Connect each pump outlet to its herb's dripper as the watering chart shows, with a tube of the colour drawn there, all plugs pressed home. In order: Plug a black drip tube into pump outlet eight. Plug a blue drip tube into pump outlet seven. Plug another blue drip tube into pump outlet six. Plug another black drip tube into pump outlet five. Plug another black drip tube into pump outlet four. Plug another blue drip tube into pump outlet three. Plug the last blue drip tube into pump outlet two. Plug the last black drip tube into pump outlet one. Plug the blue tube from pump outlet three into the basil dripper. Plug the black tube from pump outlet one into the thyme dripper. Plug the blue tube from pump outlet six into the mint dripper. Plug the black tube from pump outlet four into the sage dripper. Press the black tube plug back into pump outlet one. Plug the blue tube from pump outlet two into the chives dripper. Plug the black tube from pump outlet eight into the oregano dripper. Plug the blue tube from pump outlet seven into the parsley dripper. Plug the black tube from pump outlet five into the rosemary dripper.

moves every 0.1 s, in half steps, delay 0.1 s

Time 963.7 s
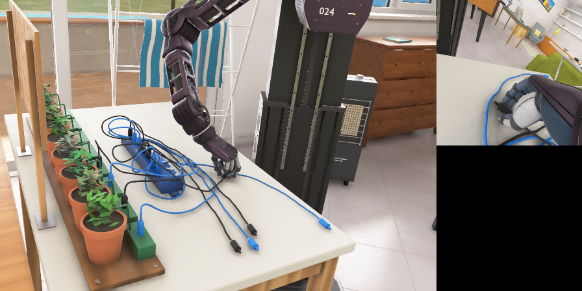C524 R517632504508599509596494473018t512524604i520555605m506555605r492534555l482533550e478547551

Rt500504500i500496500m500496500
Rt501510497i499495498m499495498r500500499
Rt503525490i498487496m499488495r500500498l500500498
Rt505538478i497481491m499482490r500500497
Rt506538476i497479490m499481489
Rt506536478r500500498l501500498
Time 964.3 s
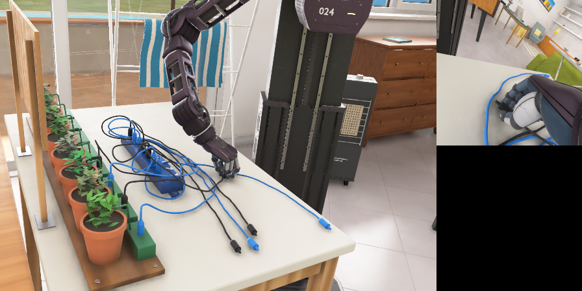C524 R517633504509599509596494473008t513530603i519551604m502550604r492534553l482533548e478547551

Rm502482490r500500498
Rt505535478m501483490r500500498l501501498
Rt504532482i498481492m500484492r500500498l500500498
R502496500t502528485i498484493m500486493r500500498l500500498
R502490498t502525488i500484494m501488495r500500498l500500498
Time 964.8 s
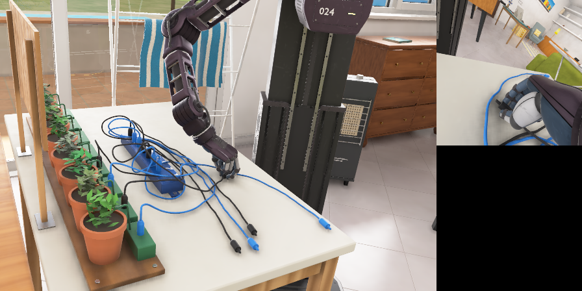C524 R517633503509599509596494473008t513530603i517551605m504550604r492534551l483533546e478547551

R500478496t500523489i502485494m500490495r500501498
R500468494t499521491i499487495m500491496l500501499
R502458494t499518493i499491497m500493497l500501499
R502452494t499515494r499501499
R500452492t499514495i500492497m500494497l500501499
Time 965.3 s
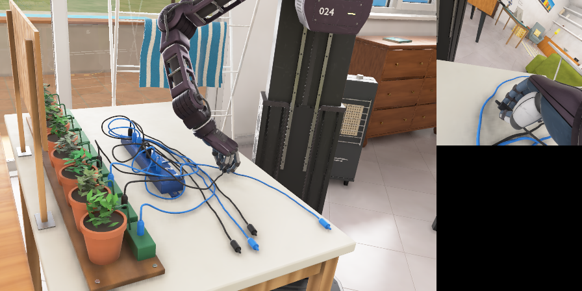C524 R516625503509599509596494473009t512529603i519550605m505550605r492535548l482534543e473541551

R500460494i499493498
R502476496t500515494i499493497m499492496r500501499
R502490498t502518493i498492497m499491496
Rt503520491i498491496m499490495
Rt503523490i498489496m499488494
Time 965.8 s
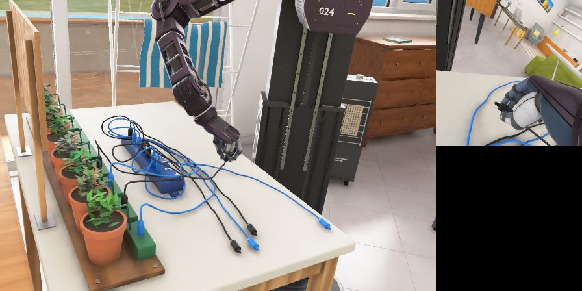C524 R516618502509599509596494473009t511529603i519550604m505551605r492536547l482535543e471537550

Rt503525489i499488495
Rt504527487i499487494m500487493
hold
R500494498496502500500t503524489i498489496m500488494
R496482498486504500500t503523489
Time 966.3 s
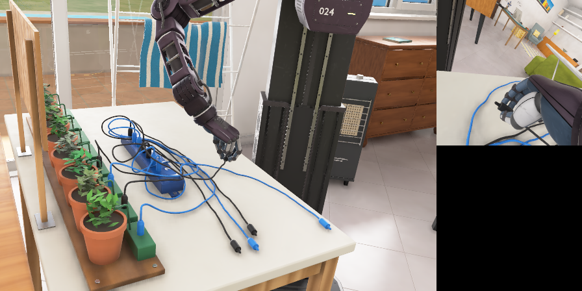C524 R516618502509599509596494473008t511529603i520549604m505551604r492536547l482535543e471536550

R494470500476508502500t503522490i498490496m500489495e492468536
R492464500468512502500t503521491i498490496
R490462498462514502500t503519492i498491496m500490495
R490466496462516502500t503518493m500491496
R490470492462518502500i498492497
